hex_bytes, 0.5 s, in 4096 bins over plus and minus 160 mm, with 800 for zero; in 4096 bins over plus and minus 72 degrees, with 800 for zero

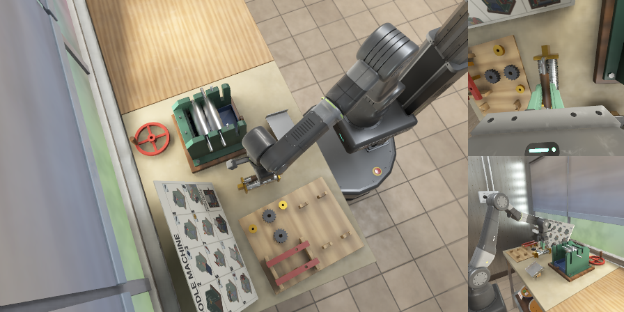R 56 1040 274, 6 99 -14, -34 16 93, 16. Base. Camera 1144, -3 95 31, 100 3 0

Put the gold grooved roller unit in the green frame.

6B189E34480184E9EFFF7800800800
